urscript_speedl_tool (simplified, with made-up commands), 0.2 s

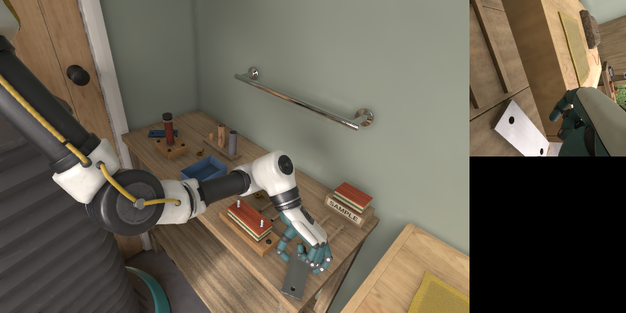R 164 536 334, -18 88 -43, 90 -3 -43, 32, tips 16 15 113, 15 80 115, 6 44 74, -10 40 66, -21 39 59. Base. Camera 572, 2 59 81, 100 -4 0

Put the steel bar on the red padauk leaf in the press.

speedl(in_tool([0.010, -0.003, -0.001, -0.04, -0.02, -0.03]), a=5)
rq_move(179)
set_thumb([-0.002, -0.003, -0.024])
set_index([0.001, -0.006, -0.029])
set_middle([0.000, 0.000, 0.000])
set_ring([0.000, 0.000, 0.000])
set_little([0.000, 0.000, 0.000])
set_base([0.000, 0.000, 0.00])
